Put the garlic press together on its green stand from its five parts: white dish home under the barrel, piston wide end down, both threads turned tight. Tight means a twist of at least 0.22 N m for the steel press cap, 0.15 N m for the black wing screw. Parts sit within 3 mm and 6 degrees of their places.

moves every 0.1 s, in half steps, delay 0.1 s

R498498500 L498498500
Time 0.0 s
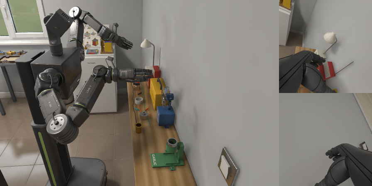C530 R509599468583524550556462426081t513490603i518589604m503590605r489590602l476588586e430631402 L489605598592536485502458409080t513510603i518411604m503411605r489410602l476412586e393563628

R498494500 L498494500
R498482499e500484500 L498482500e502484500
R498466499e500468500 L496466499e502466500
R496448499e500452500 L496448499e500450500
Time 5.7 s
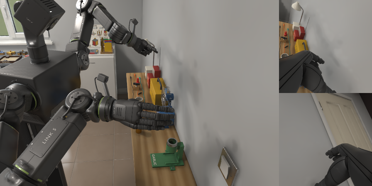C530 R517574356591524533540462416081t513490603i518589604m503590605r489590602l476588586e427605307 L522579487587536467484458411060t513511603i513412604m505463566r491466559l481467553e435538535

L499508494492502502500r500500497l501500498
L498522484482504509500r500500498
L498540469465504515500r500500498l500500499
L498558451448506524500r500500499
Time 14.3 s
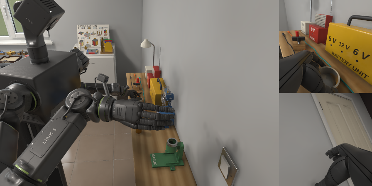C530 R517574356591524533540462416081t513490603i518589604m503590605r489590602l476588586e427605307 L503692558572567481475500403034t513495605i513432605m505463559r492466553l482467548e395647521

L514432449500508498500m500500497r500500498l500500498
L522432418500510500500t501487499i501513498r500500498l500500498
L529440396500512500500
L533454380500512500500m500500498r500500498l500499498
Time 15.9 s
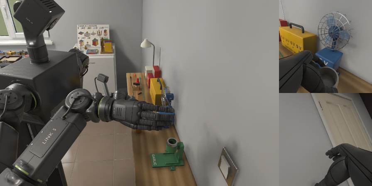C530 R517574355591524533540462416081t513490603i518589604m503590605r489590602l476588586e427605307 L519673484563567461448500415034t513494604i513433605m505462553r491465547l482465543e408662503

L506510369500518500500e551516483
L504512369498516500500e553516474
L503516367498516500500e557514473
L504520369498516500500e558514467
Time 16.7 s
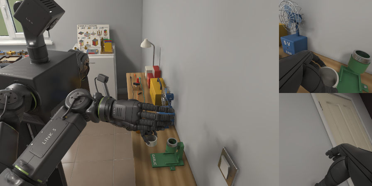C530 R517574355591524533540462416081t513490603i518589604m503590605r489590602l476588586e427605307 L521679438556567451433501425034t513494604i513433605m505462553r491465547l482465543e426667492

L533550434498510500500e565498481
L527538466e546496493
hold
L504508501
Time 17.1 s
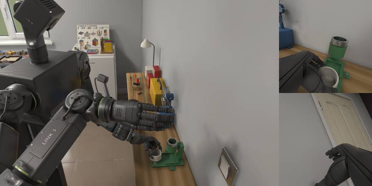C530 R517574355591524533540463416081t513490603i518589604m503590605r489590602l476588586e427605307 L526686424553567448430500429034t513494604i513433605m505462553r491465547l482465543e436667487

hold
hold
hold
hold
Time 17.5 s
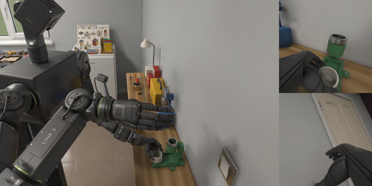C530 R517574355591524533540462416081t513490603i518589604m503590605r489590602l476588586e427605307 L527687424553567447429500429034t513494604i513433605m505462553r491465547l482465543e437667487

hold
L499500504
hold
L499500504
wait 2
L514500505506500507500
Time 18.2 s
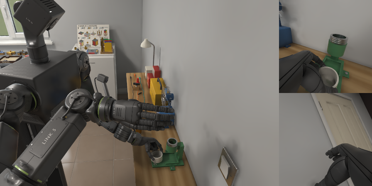C530 R517574355591524533540462416081t513490603i518589604m503590605r489590602l476588586e427605307 L527688424553567447429500429034t513494604i513433605m505462553r491465547l482465543e437667487

L531502507511500510500
L545502505509500510500
L547502507
L547500507e541492492
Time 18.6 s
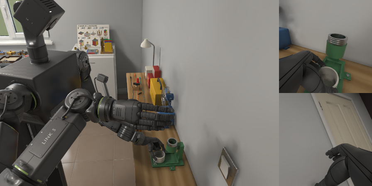C530 R517574355591524533540462416081t513490603i518589604m503590605r489590602l476588586e427605307 L531688425550571450429500429034t513494604i513433605m505462553r491465547l482465543e441666486

L545500507e546488503
L541500506e548486509
L534500506e544486510
L526500506e532490504
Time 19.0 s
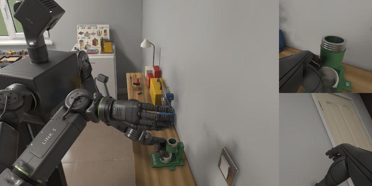C530 R517574355591524533540462416081t513490603i518589604m503590605r489590602l476588586e427605307 L538689425549572450429499429034t513494604i513433605m505462553r491465547l482465543e448665485

L519500503e523494500
L514500505
L509500504
hold
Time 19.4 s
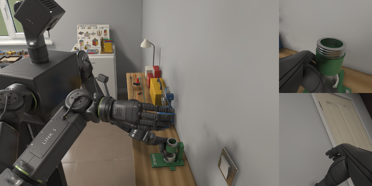C530 R517574355591524533540462416081t513490603i518589604m503590605r489590602l476588586e427605307 L543689426549572450429499429034t513494604i513433605m505462553r491465547l482465543e453663486

L500500502
hold
hold
hold
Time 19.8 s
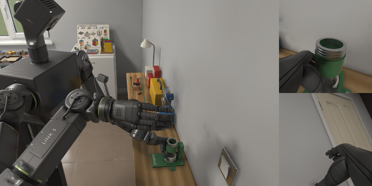C530 R517574355591524533540462416081t513490603i518589604m503590605r489590602l476588586e427605307 L544689426549572450429499429034t513494604i513433605m505462553r491465547l482465543e453663486

hold
L496498501
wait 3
Lt501490500i500509499r500499500
L497498503500498500500t500497500i500503500
Lt500501500i500499500r500501500
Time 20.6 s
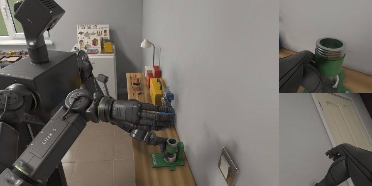C530 R517574355591524533540462416081t513490603i518589604m503590605r489590602l476588586e427605307 L544689426549572450429499429034t513494604i513433605m505462553r491465547l482465543e453663486

Lt500501500r500501500
Lt500502500i500498500
Lt500502500i500498500
Lt500505500i500493500m500500501r500500501l500500501
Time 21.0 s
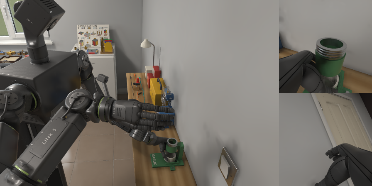C530 R517574355591524533540462416081t513490603i518589604m503590605r489590602l476588586e427605307 L544689426549572451430499429037t512496604i512431605m505462553r491465547l482465543e453663486

L497496503t500507500i500489500m500501505l501502502
L487484514t500504500m500500505r500501505l500501504
L474472527500502500500m500500505r500501504l500501503
L459456543502504501500m500500505
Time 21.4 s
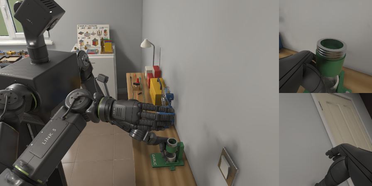C530 R517574355591524533540462416081t513490603i518589604m503590605r489590602l476588586e427605307 L543688427549572451430499429048t512503604i512421605m505463557r492466549l482467545e452664486

L450446554502508501500r500500502l500500501
L445436568505516505500l500500501e479486588
L442430579508524506500m500500501r500500502l500500501e484474609
L444426589510530508500r500500502l500500501e491458626
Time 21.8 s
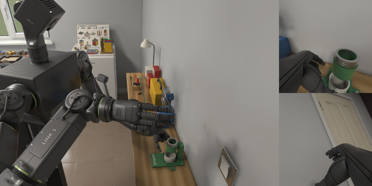C530 R517574355591524533540462416081t513490603i518589604m503590605r489590602l476588586e427605307 L536680435546573450427500432048t512502604i512420605m505463562r492466553l482467547e448663496

L449428598510534508500l501500501e493442636
L454432605513538509500l501500501e494420646
L458440610515540509500r500500501l500500501e491398653
L461450615517540508500l500500501e484370655
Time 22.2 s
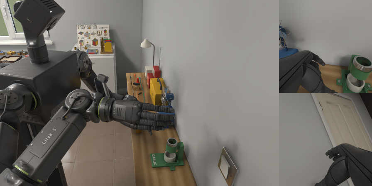C530 R517574355591524533540462416081t513490603i518589604m503590605r489590602l476588586e427605307 L527669451533578447416500446048t512502604i512420605m505463562r492466555l482467548e446655519

L460460620516540506500l500500501
L451474616516540506500e453332632
L440488606514538505500e428358597
L426506591514536505500e403404558
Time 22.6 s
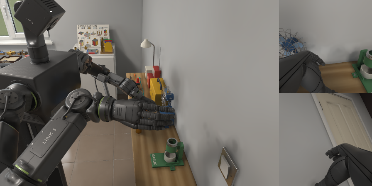C530 R517574356591524533540462416081t513490603i518589604m503590605r489590602l476588586e427605307 L519662471518584449406500467048t512502604i512420605m505463562r492466555l482467549e441631544

L419522578513532503500
L426536558513526501500e403474508
L443544535510518499500e427500496
L465534517506510500500e459510492
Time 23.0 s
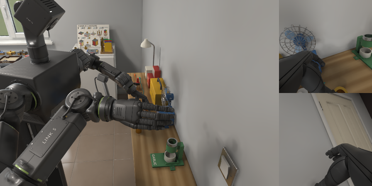C530 R517574356591524533540462416081t513490603i518589604m503590605r489590602l476588586e427605307 L507665485506588453401500486048t512502604i512420605m505463562r492466555l482467550e424618552

hold
hold
hold
hold
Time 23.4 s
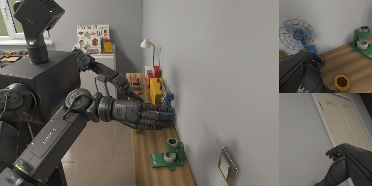C530 R517574356591525533540462416081t513490603i518589604m503590605r489590602l476588586e427605307 L502669487504589455400500491048t512502604i512420605m505463562r492466555l482467550e418619551

hold
hold
hold
L500500498
hold
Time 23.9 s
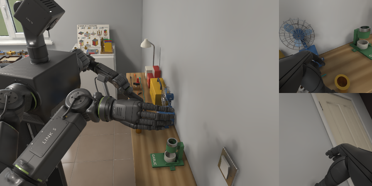C530 R517574356591524533540462416081t513490603i518589604m503590605r489590602l476588586e427605307 L502669487504589455400500491048t512502604i512420605m505463562r492466555l482467550e418619551

hold
hold
L499516490t500496500i500504500
L501536481t500494500i500506500
L503554472t500496500i500503500
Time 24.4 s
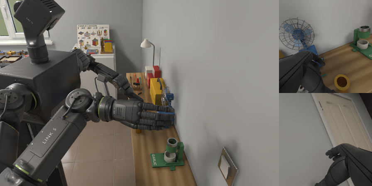C530 R517574356591524533540462416081t513490603i518589604m503590605r489590602l476588586e427605307 L502670487504589455400500491047t512502604i512420605m505463562r492466555l482467550e419620551

L505560470t500494501i500506501r500500499
L503556470t500498500i500501500r500499500
L500548475500502498500t500499500r500499500
L499540480r500500501
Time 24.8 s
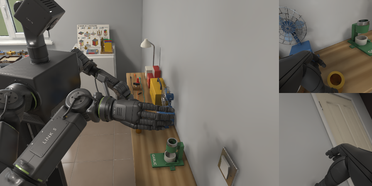C530 R517574356591525533540462416081t513490603i518589604m503590605r489590602l476588586e427605307 L504680482504589455400500490038t513495605i512427606m505463562r492466555l482467550e421628547

L500534484
L498528484
L498524486
hold
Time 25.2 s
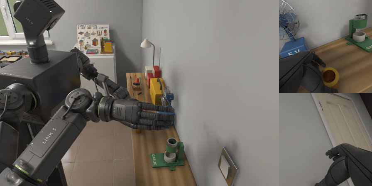C530 R517574356591524533540462416081t513490603i518589604m503590605r489590602l476588586e427605307 L504686479504589455400500491039t512496604i512425605m505463562r492466556l482467550e421633544

hold
hold
L498500500
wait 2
Lt500495500i500506500
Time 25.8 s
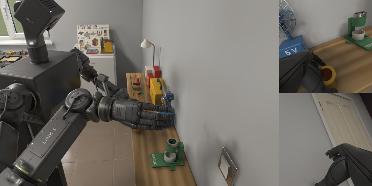C530 R517574356591524533540462416081t513490603i518589604m503590605r489590602l476588586e427605307 L504688477504589455400500491039t512496604i512425605m505463562r492466556l482467550e421635542

hold
Li500506500
Lt500496500i500506500
Li500505500
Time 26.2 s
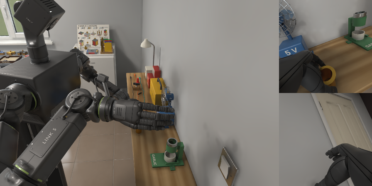C530 R517574356591524533540462416081t513490603i518589604m503590605r489590602l476588586e427605307 L504688477504589455400501491031t512491604i512432605m505463562r492466556l482467550e421635542

Lt500496500i500505500
Lt500496500i500505500
Lt500496500i500505500
Lt500496500i500505500
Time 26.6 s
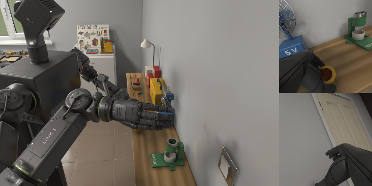C530 R517574356591524533540462416081t513490603i518589604m503590605r489590602l476588586e427605307 L504688477504589455400500491024t512487605i512438605m505463562r492466556l482467550e421635542

Lt500496500i500502500
Lt500498500i500502500r500500499
Lt501493499i501506499m500500499r500500498l501500499
Lt501491498i501509498m500500497r500500497l501500498
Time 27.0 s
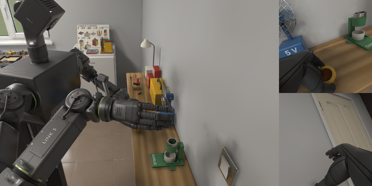C530 R517574356591524533540462416081t513490603i518589604m503590605r489590602l476588586e427605307 L504688477504589455400501491021t512485605i512439605m505463562r492466556l482467550e421635542

hold
L500490500t500492499i501510498m500500497r500500498l500500498
L500474498m500500497r500500498l500500498
L509454485r500500498
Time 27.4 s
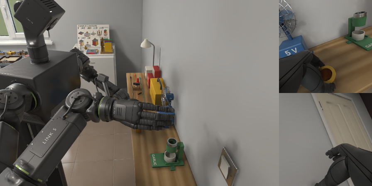C530 R517574356591524533540462416081t513490603i518589604m503590605r489590602l476588586e427605307 L504688477504589455400500491019t512484604i513441605m505463559r492466553l482467547e421635542

L526434464
L544420439t501491499m500500498r500500498l500499498
L558414421
L566414411
